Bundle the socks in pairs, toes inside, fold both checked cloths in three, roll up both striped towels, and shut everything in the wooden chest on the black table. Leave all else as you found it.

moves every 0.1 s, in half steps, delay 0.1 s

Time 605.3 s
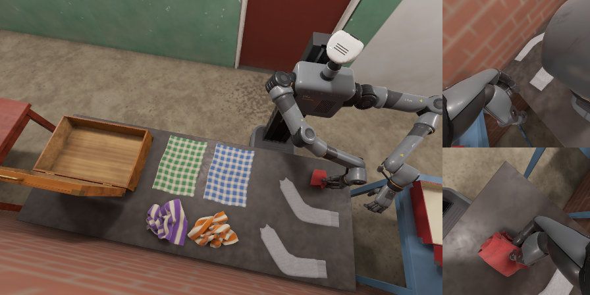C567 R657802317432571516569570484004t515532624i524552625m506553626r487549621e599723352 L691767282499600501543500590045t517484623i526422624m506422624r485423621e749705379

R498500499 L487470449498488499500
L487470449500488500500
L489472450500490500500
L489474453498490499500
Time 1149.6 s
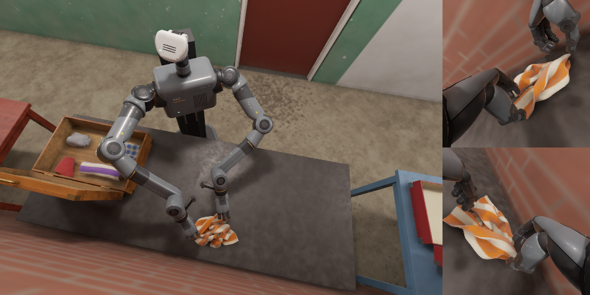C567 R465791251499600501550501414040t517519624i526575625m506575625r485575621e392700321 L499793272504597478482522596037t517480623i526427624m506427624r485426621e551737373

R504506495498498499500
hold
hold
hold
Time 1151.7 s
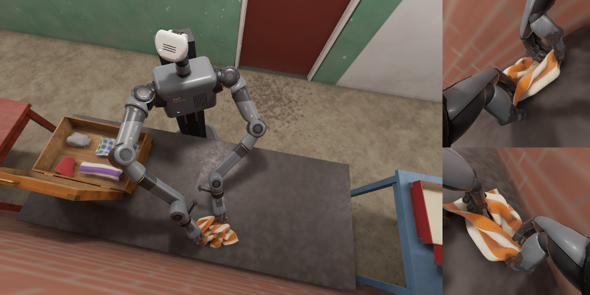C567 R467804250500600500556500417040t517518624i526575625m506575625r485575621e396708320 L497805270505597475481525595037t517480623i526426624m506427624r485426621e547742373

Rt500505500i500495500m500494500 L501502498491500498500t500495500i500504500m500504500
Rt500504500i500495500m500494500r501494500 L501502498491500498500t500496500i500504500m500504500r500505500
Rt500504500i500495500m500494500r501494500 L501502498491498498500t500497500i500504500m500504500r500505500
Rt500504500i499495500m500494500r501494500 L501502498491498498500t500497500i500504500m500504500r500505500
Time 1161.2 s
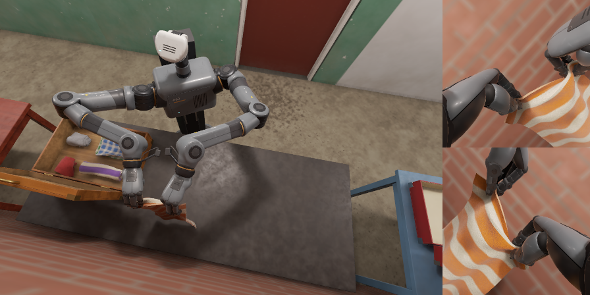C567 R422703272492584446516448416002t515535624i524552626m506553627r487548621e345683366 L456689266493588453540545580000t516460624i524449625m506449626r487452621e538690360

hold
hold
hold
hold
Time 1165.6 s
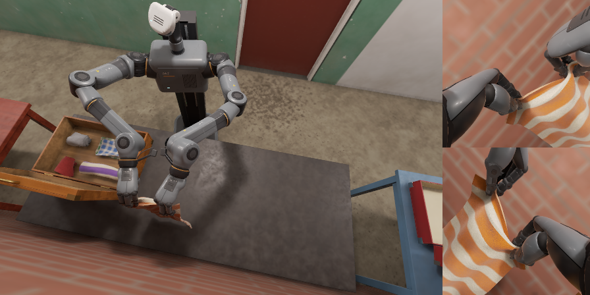C567 R417703272490584447513448415002t515535624i524552625m506553627r487548621e359677387 L451689266491588454542545579000t516460624i524449625m506449626r487452621e514691376

R551502464497492500500e546504475 L551500474500492500500 B487500484
R549500467498492499500 L547498476498494499500 B487500485
R544500471500492500500 L545498479498494499500 B488500486
R541500474500494500500 L545498482500494500500 B489500487
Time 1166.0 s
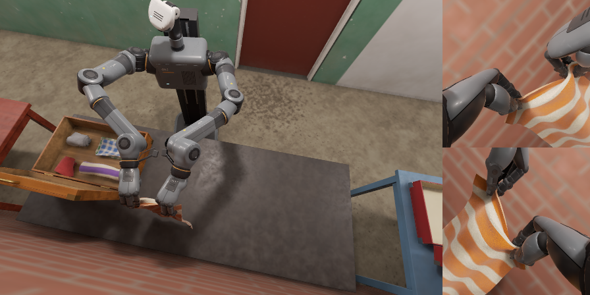C567 R418703272490584447514448416002t515535624i524552625m506553627r487548621e365678391 L453689266492588453541545579000t516460624i524449625m506449626r487452621e511691379

R540500475498494499500 L542498482500494500500 B490500488
R537502476498494499500 L539500483500494500500 B490500490
R535500479499494502500 L534500486 B492500491
R531500484 L532498489500496500500 B493500492
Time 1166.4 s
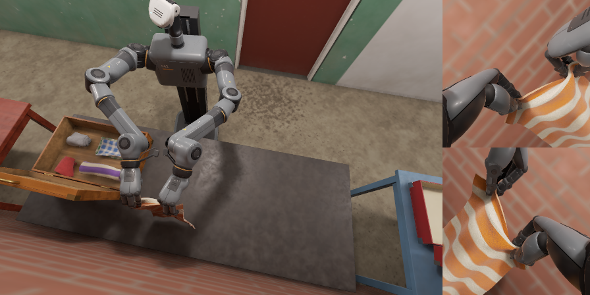C567 R420703272491584447515448416002t515535624i524552625m506553627r487548621e371680394 L454689266492588454541545579000t516460624i524449625m506449626r487452621e509691381

R527500486500496500500 L529498490 B494500494
R523502487 L523500493500496500500 B495500495
R519500492500496500500 L521498496 B497500497
R517500495 L517500498 B498500498
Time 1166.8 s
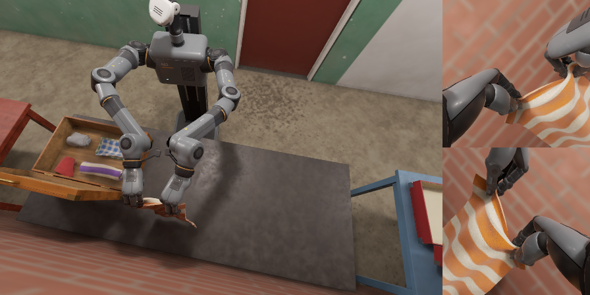C567 R422703272491584447515448416002t515535624i524552625m506553627r487548621e375682395 L456689266492588453540545580000t516460624i524449625m506449626r487452621e508691382

R511500496e511496499 L514500498500498500500e510494503
R510500497 L510500500
R507498501497498500500 L506496502
R504500501 L504498501
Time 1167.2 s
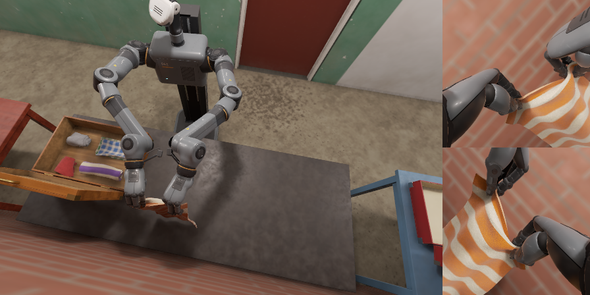C567 R424703271492584446516448416002t515535624i524552625m506553627r487548621e376681395 L458689266493588453539545580000t516460624i524449625m506449626r487452621e510690383

R502500501500500500500
L502500501
R500498500
hold
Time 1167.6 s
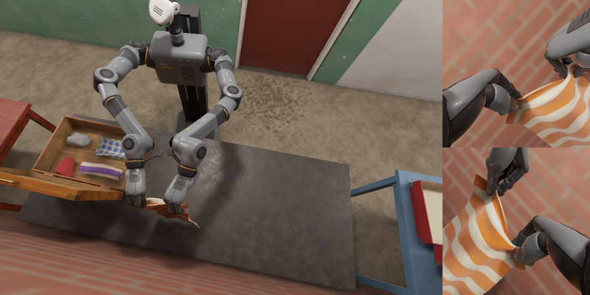C567 R424703271492584446516448416002t515535624i524552625m506553627r487548621e377681395 L458689266493588453539545580000t516460624i524449625m506449626r487452621e511690383

R497500500 L497498500
hold
R500500500 L500500500
hold
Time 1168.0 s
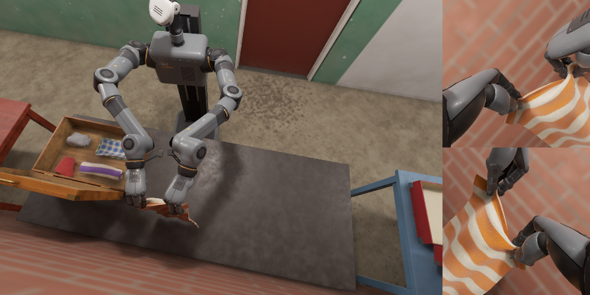C567 R424703271492584446516448416002t515535624i524552625m506553627r487548621e377681395 L458689266493588453539545580000t516460624i524449625m506449626r487452621e510690383

hold
hold
R499498502 L500498503
hold
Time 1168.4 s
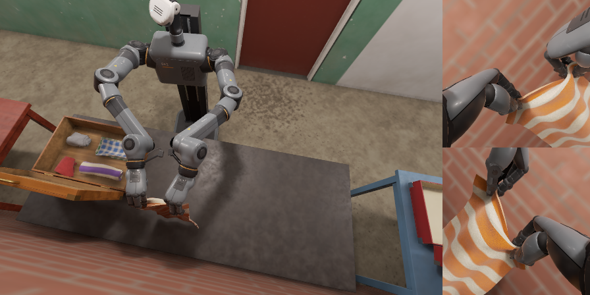C567 R424703271492584446516448416002t515535624i524552625m506553627r487548621e377681395 L459689266493588453539545580000t516460624i524449625m506448626r487452621e511690383

hold
hold
hold
hold
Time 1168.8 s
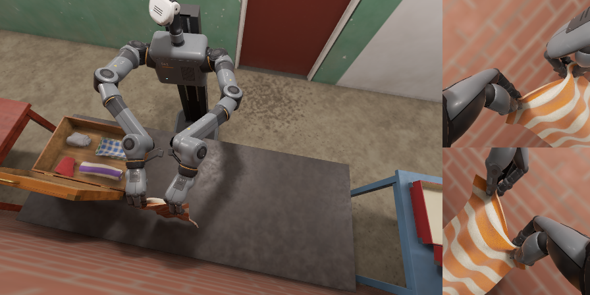C567 R424703271492584446516448416002t515535624i524552625m506553627r487548621e377681395 L459689266493588453539545580000t516460624i524449625m506448626r487452621e511690383

hold
hold
hold
hold
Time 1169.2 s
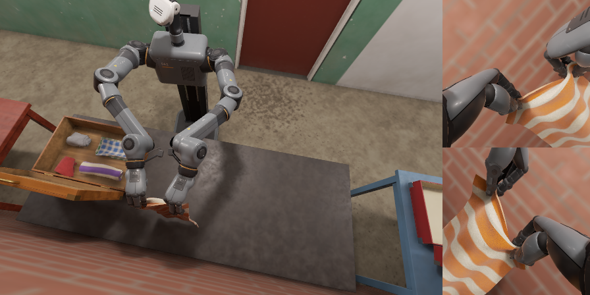C567 R424703271492584446516448416002t515535624i524552625m506553627r487548621e377681395 L459689266493588453539545580000t516460624i524449625m506448626r487452621e511690383

hold
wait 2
R498510499501502498500 L500508497
R497520498 L498518496
R497526495501504498500 L498526493500502500500
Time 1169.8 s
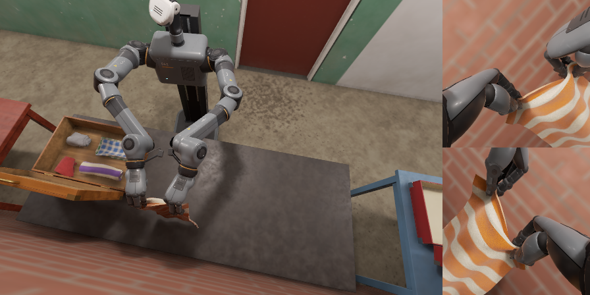C567 R424704271492584447515448416002t515535624i524552625m506553627r487548621e377682395 L458691266493588453539545580000t516460624i524449625m506448626r487452621e511691382

R497526498502504497500 L498526496
R498526512 L501526511501502498500
R500524526503500500500 L503524528503500500500
R501526534 L504524537503500500500
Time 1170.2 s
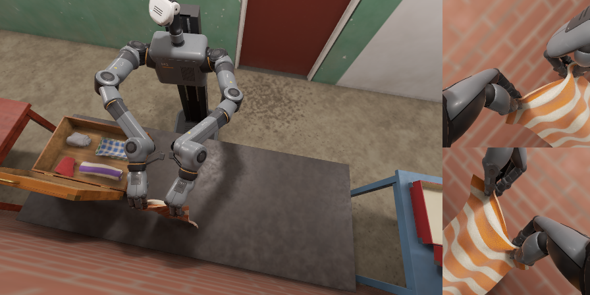C567 R424710272492585448513449415002t515535624i524552625m506553627r487548621e374684395 L458697267493589454540545580000t516460624i524449625m506449626r487452621e515695383

R501526534503500500500 L503524538503500500500
R501528531503500500500 L503528535504500498500
R501530531504500501500e477494510 L504530534
R505536535506500499500 L506534538506500499500
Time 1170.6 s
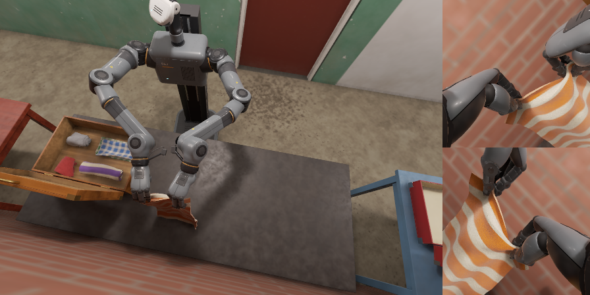C567 R424716279492586449513451414002t515535624i524552625m506553627r487548621e368684396 L459702275494590456540543581000t516460624i524449625m506448626r487452621e524698385

R505538539 L508540545507500501500
R506542541503500500500 L508544547507502501500
R506544541503500500500 L508544547507502498500e544508522
R506544541503500500500e479508507 L507544546507500498500e537508521
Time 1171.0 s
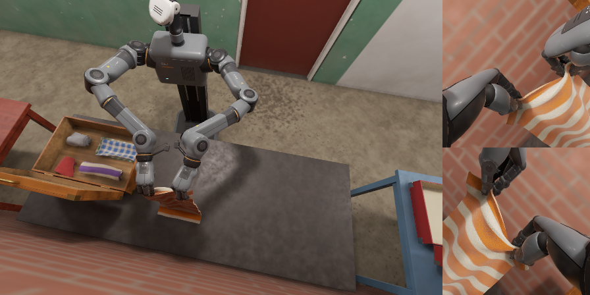C567 R425725288493587452513453413002t515535624i524552625m506553627r487548621e363686398 L460711284493591460541540582000t516460624i524449625m506448626r487452621e533702389

R505544542504500501500e481504508 L507544546508500499500e536512519
R505542539504500501500e482506506 L508544547508500499500
R506544541504500498500e483512505 L508546547507500498500
R506544541504500498500 L508544545506500499500
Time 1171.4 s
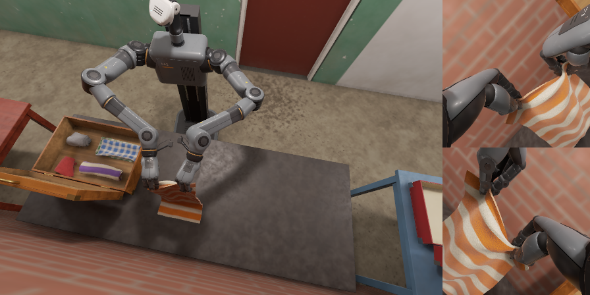C567 R427734296493588454513455412002t515535624i524552625m506553627r487548621e359688399 L462721294495593464541535584000t516460624i524449625m506448626r487452621e541704393

R506544541 L508544545507500501500
R506544541504500501500 L507544546508502499500
R506544541 L508544547507502498500
R506542541503500500500 L510544546507500498500
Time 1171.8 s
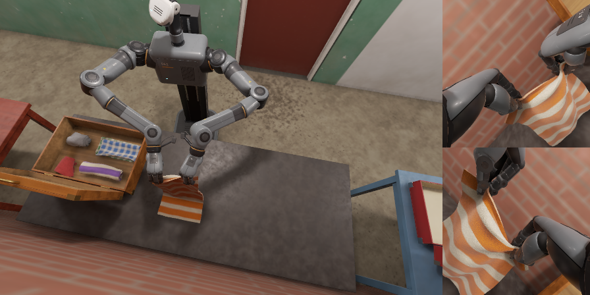C567 R428744305493590456512457410002t515535624i524552625m506553627r487548621e356691400 L463731304495595468541531586000t516460624i524449625m506448626r487452621e547707398

R506544541504500498500e490514503 L508546545507500498500
R505544539e493510502 L508544545507500498500
R505546539504500501500 L507544546507500501500
R506546541504500501500 L507544546507500501500
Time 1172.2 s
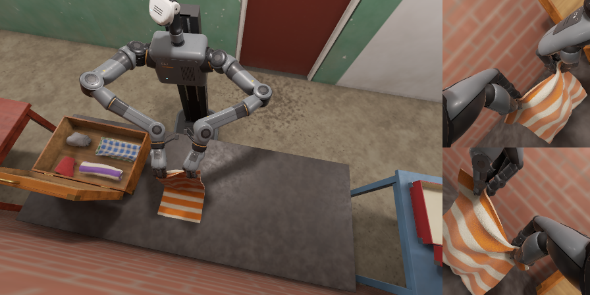C567 R429754314494590458512459410002t515535624i524552625m506553627r487548621e354694400 L465741314496596472541527587000t516460624i524449625m506448626r487452621e551710402

R506542538 L508542545507500498500
R504526524 L504526527
L501508508
hold
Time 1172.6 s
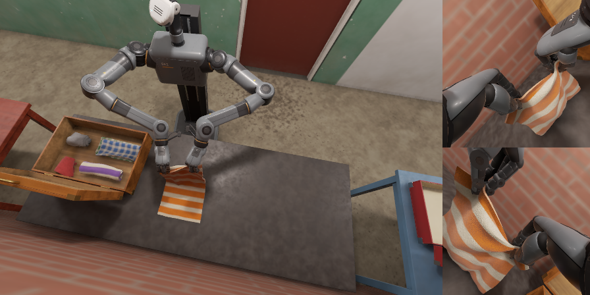C567 R431760321494591459512460409002t515535624i524552625m506553627r487548621e353697400 L466748321497597476541524588000t516460624i524449625m506448626r487452621e554711405

hold
hold
R499500502
hold
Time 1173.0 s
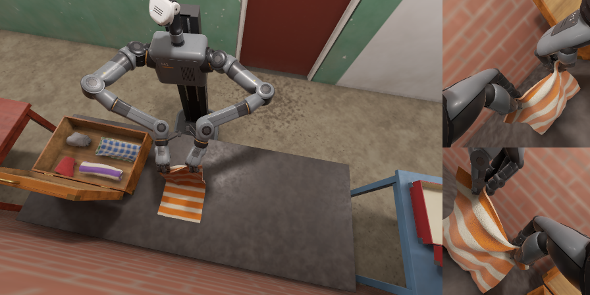C567 R431760320494591459512460409002t515535624i524552625m506553627r487548621e353697400 L466748321497597476541523588000t516460624i524449625m506448626r487452621e554711405

R500512513503500500500 L504512514503500500500
R502528530 L505528532506500499500
R506536541e494512501 L508538545506500499500
R506538543503500500500e501514498 L508540547506500499500
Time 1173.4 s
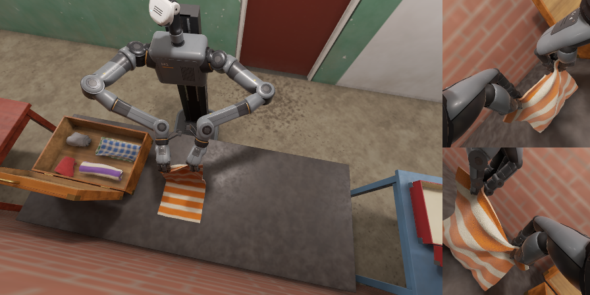C567 R431764325494592461512461409002t515535624i524552625m506553627r487548621e352699401 L466752326497598478541521589000t516460624i524449625m506448626r487452621e556712408

R508538542e498516499 L508540545506500499500
R506542543503500500500e501520498 L508542545508502499500
R505540542 L508542545508502499500
R505538542503500500500 L508540545507500498500
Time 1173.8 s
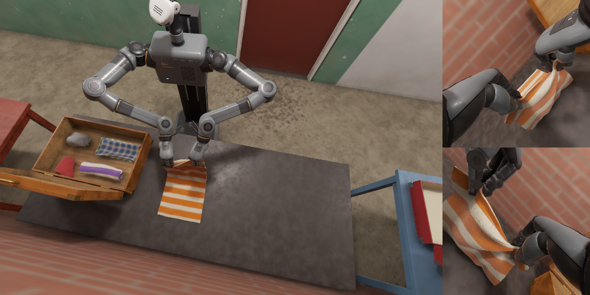C567 R433773334494592462512463408002t515535624i524552625m506553627r487548621e352703400 L468761336497598483542517589000t516460624i524449625m506448626r487452621e559714412

R506538541 L507540546506500499500
R506540543503500500500 L510542546507500498500e512498517
R506540543503500500500e505522497 L508542545508500499500e512498517
R506538541503500500500 L506538543507500501500
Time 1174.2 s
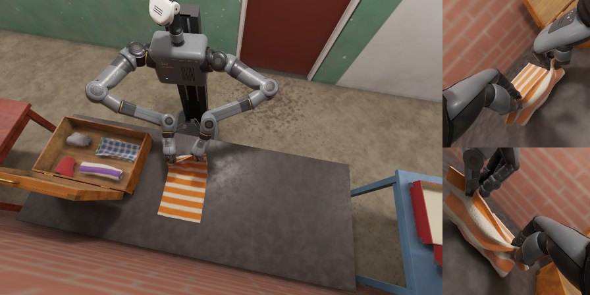C567 R434781343495593463512464407002t515535624i524552625m506553627r487548621e353709400 L470770345498599487542512590000t516460624i524449625m506448626r487452621e562715416

R506538541 L508540545506500499500
R506540543503500500500 L508542547507500498500
R505538542 L507542546507500498500
R506538541503500500500e510524497 L506540543507500498500
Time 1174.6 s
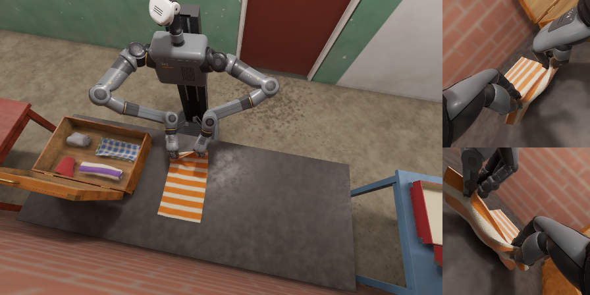C567 R435789353495594465512466407002t515535624i524552625m506553627r487548621e354715400 L471779355499600492542508591000t516460624i524449625m506448626r487452621e564717420

R507532536503500500500e511516496 L507534539508500499500
R505522529 L507524533508502499500
R503514525503500500500 L506518528508502499500
R502514527 L504518527508500499500
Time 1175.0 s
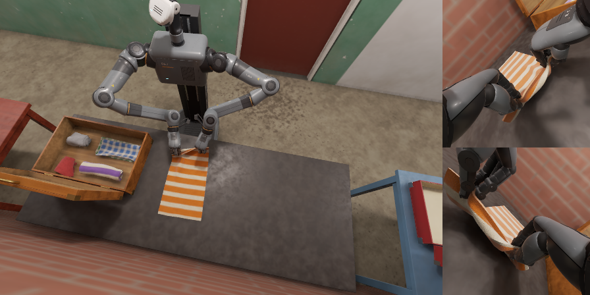C567 R437795360495594466512467406002t515535624i524552625m506553627r487548621e355718400 L472786363500600497542503591000t516460624i524449625m506448626r487452621e565718422

R503514525 L504516527510500497500
R503514525502500501500 L504516527510500497500
R504512524 L504516527508500499500
R503512525503500500500 L504518527508500499500
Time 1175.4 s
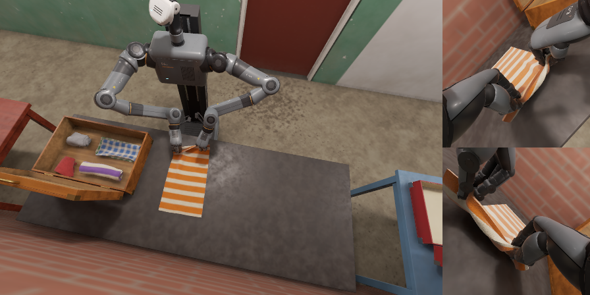C567 R437798366495594467512468406002t515535624i524552625m506553627r487548621e356722400 L473789369501600504542496591000t516460624i524449625m506448626r487452621e565719424

R503512525e506510499 L504518527508500499500
R503512525e507508498 L504518527508500499500
R504514524e508514499 L506516525510500497500
R504512524503500500500e506514499 L503516525510500497500e501542524
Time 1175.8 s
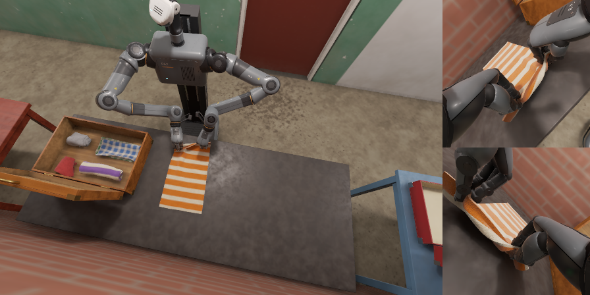C567 R438801371495595468512469406002t515535624i524552625m506553627r487548621e357724400 L474793375501599510542490590000t516460624i524449625m506448626r487452621e566719425

R503510518 L503512518e504562537
L504506511503500500500e503536525
Le501506506
hold
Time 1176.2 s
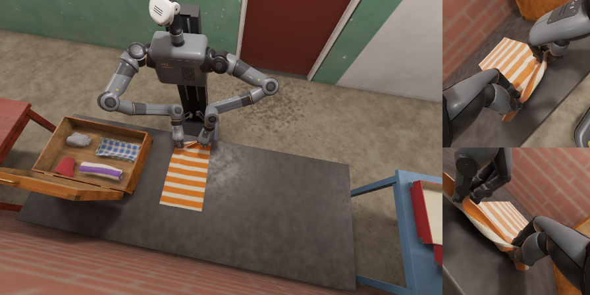C567 R439802374496595469512470405002t515535624i524552625m506553626r487548621e358725400 L475795379502599514542487590000t516460624i524449625m506448626r487452621e566727430

R497502500
hold
hold
R498502499497500500500 L501504493511500499500
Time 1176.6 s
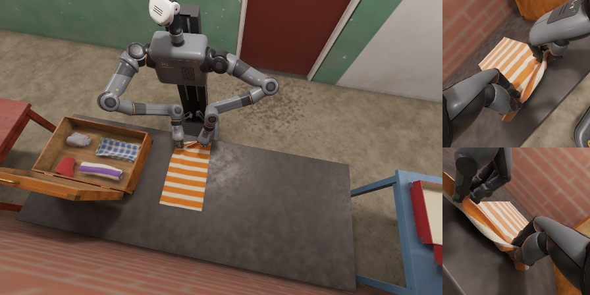C567 R439803374496595469512470405002t515535624i524552625m506553626r487548621e358725400 L475795378502599514542487590000t516460624i524449625m506448626r487452621e566727430

R500504497 L500506484524498496500
R500506497496500502500 L499506479528498494500
R498506496494500501500 L499506479528498494500
R498506499495500496500 L499508482524498496500
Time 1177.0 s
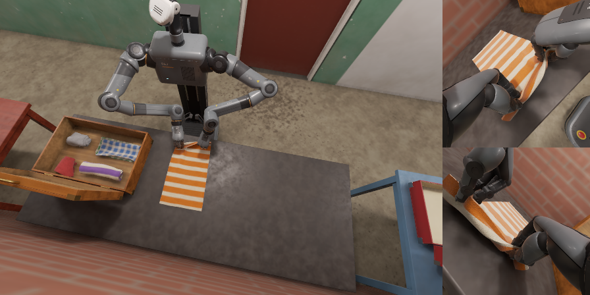C567 R439803374495594467512468406002t515535624i524552625m506553627r487548621e358727400 L475797376505595530540471587000t516460624i524449625m506448626r487452621e563728422

R500504500498500493500 L498508483521498496500
R498504499496500492500 L499508482519498495500
R497504498496500492500 L498508480519500495500
R498504496496500492500 L496510479521500496500
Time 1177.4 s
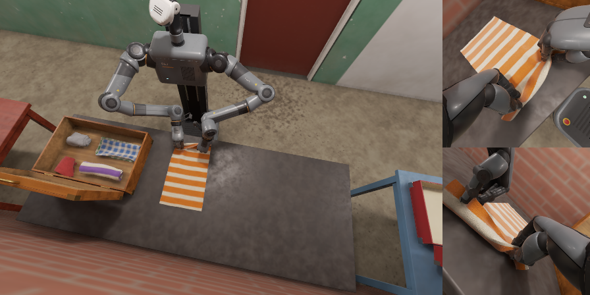C567 R438805373499593464510464407002t515535624i524552625m506553627r487548621e357728401 L475798372507589544538456582000t516460624i524449625m506448626r487452621e558730415

R500504497496500492500 L498510480520498498500
R500504500 L499510482518498497500
R500504500 L498512486517498495500
R500504497 L497514488517498495500
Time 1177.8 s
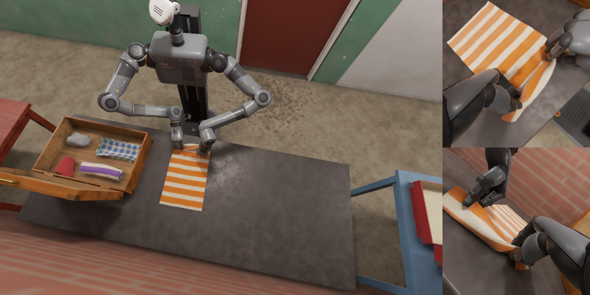C567 R438805373503593462509462408002t515535624i524552625m506553627r487548621e356729402 L474800369509582557536444575000t516460624i524449625m506448626r487452621e553732410

R500506497 L497512488515500497500
L498512486515500497500
R501504498 L497512488514498496500
L498506493510498497500
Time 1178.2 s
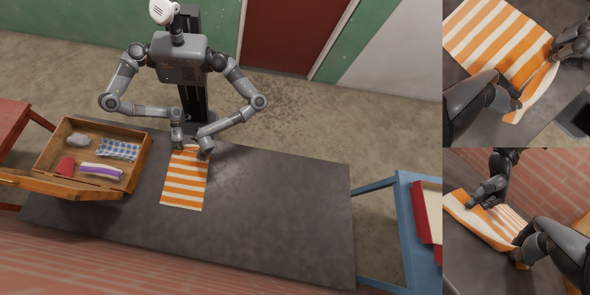C567 R438806372503593463509462408002t515535624i524552625m506553627r487548621e356729402 L474803366510574567534434567000t516460624i524449625m506448626r487452621e548734405

L500502497503500500500
hold
hold
hold
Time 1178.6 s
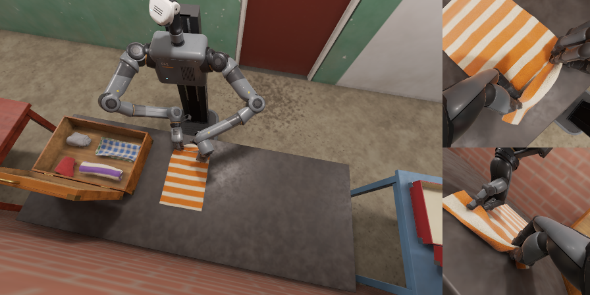C567 R439806372503593463509462408002t515535624i524552625m506553627r487548621e356729402 L474804366510572568533433566000t516460624i524449625m506448626r487452621e547734405

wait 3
Rt507538481i498477489m500487492r500503500
Rt504514494i500499498m500505498r499512501
Rt502484500i502523501m500526500r497529501
Rt502472500i503530500m500527499r497532501
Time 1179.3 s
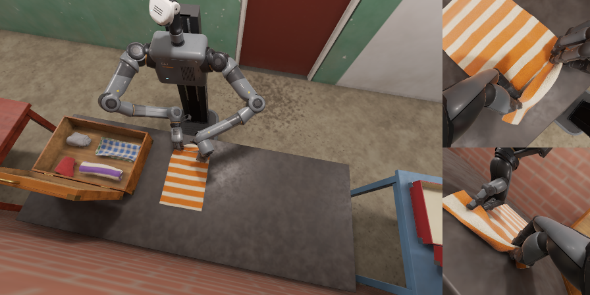C567 R438807372503593463509462408004t515536623i524554626m506557626r487555622e356729402 L474804366510572568533433566000t516460624i524449625m506448626r487452621e547734405

Rt502468500i503527498m500523498r498521499
R499502502t501478500i502517498m500513498r499510498
Rt500481499i501507499m500506499r500505498
Rt499482499i500502500m500502500
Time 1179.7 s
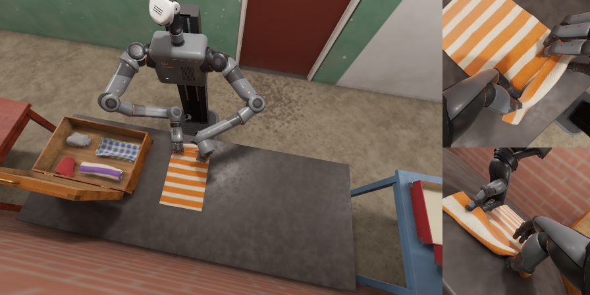C567 R438806372503592462509462408051t518517623i527584624m506584624r484582621e356729402 L474804366510572568533433566000t516460624i524449625m506448626r487452621e547734405

Rt499481499
Rt499481499r500501500
R499508504503500500500t499481499
R499510504504500501500e502496497
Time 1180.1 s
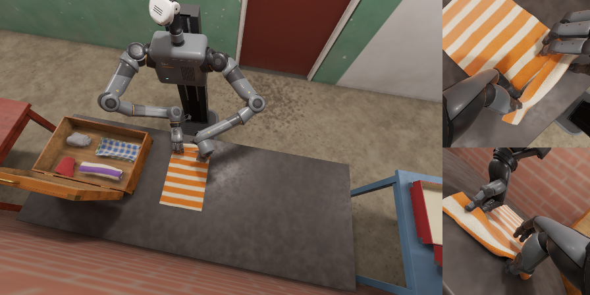C567 R439805372504593462508462408057t518512622i527585624m506585624r484585621e356729402 L474804366510572568533433566000t516460624i524449625m506448626r487452621e547734405

R499510504509500502500t499483499e501492496
R498510506514500501500e498492499
R497510508516500502500
R498508509514500501500t499488499
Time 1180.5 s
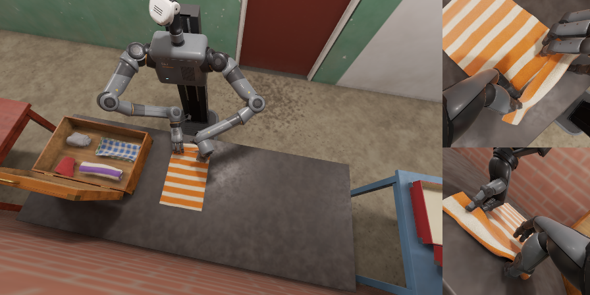C567 R439805372503595470508470405063t517506622i527585624m506585624r484585621e355726401 L474804366510572568533433566000t516460624i524449625m506448626r487452621e547734405

R498508509512500502500t499492499
R498508509510500503500t499496499
R499506507509500502500t499500500
R498504506507498501500t500503500
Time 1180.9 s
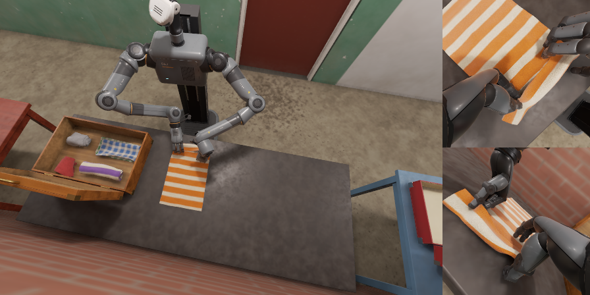C567 R438806374502598479509478403067t517502622i527585624m506585624r484585621e355725401 L474804366510572568533433566000t516460624i524449625m506448626r487452621e547734405

R498502506504498501500t500503500
R498500506504500501500t500502500
R501500506504500501500t500502500
R501500506504500501500t500503501
